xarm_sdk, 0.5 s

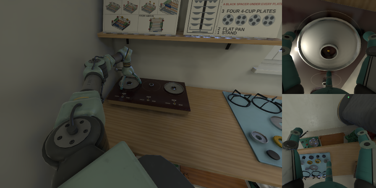R 346 -318 303, 0 0 -100, 0 100 0, 142, tips 0 -82 147, 71 41 147, -71 41 147. L 452 676 81, 1 -1 -100, 21 98 0, 142, tips 0 95 138, 82 -47 139, -81 -47 139. Base. Head 50 40. Camera 79 67 559, 48 59 -65, 77 -64 0
right.set_servo_cartesian([345.6, -318.5, 303.4, -179.9, -0.2, 180.0])
right.set_gripper_position(850)
right.move_thumb(0.0, -81.8, 146.7)
right.move_index(70.7, 40.8, 146.7)
right.move_middle(-70.7, 40.8, 146.7)
left.set_servo_cartesian([451.5, 675.8, 80.7, -179.8, 0.4, 168.0])
left.set_gripper_position(850)
left.move_thumb(0.0, 95.3, 137.7)
left.move_index(81.6, -46.6, 138.8)
left.move_middle(-81.0, -46.7, 138.9)
base.move(0.0, 0.0, 0.0)
head.move(50.5, 40.1)

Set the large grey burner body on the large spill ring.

right.set_servo_cartesian([345.8, -318.5, 303.4, -180.0, -0.2, 180.0])
left.set_servo_cartesian([462.8, 608.4, 120.5, -179.9, 0.0, 166.5])
left.move_thumb(0.0, 87.9, 143.6)
left.move_index(75.0, -43.5, 144.2)
left.move_middle(-75.6, -43.7, 144.2)
